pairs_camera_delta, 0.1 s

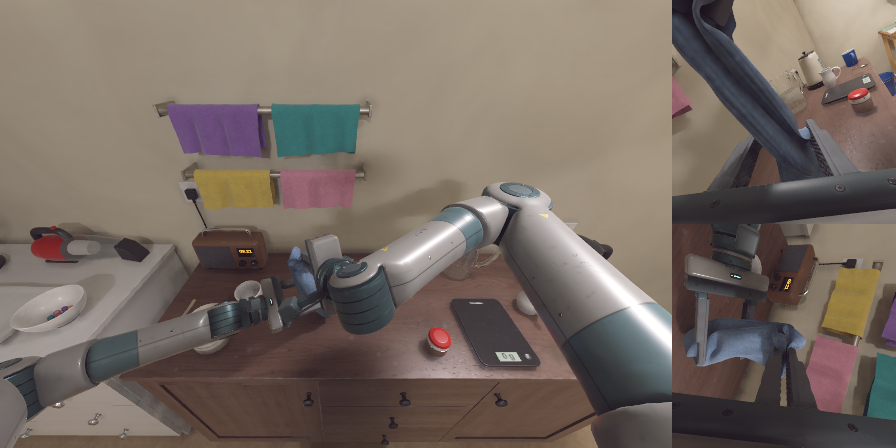R -66 80 520, -38 -4 93, -22 -97 -13, 7. L -31 180 636, 89 -18 41, 38 79 -48, 65. Base. Head 0 35. Camera 800, 0 -82 -58

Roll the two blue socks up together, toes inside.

R: position x=-4 y=+1 z=-1 rotation rx=+0.0 ry=+0.0 rz=-0.1 grip=-2 | L: position x=+0 y=+0 z=+0 rotation rx=+0.0 ry=+0.0 rz=+0.1 | base forward=+0 left=+0 turn_left=+0.0 | head pan=-0.1 tilt=+0.0
